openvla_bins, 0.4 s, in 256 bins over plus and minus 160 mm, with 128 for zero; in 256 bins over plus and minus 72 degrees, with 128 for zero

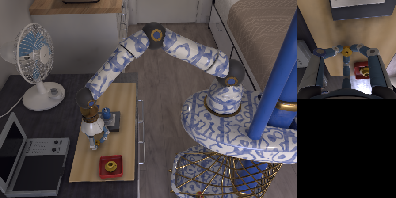R -218 181 1087, 0 73 68, 84 37 -40, 24, tips 0 -20 146, 18 10 146, -17 9 146. Base. Camera 911, -1 -73 -69

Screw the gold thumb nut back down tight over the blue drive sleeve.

131 76 99 128 113 114 16 128 128 128 128 128 128 128 128 128 128 128 128
